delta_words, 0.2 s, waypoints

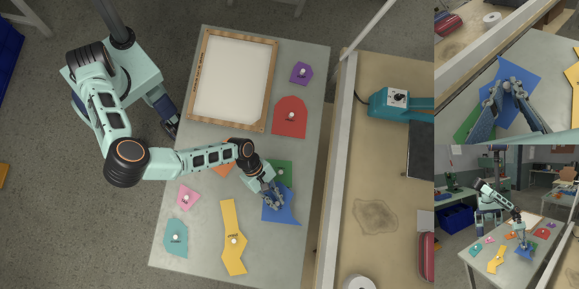R 216 1081 17, 50 66 -56, -74 0 -67, 17. Camera 1164, 1 98 20, 100 -1 0

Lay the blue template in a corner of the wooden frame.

R away 32 ccw 10 close 17
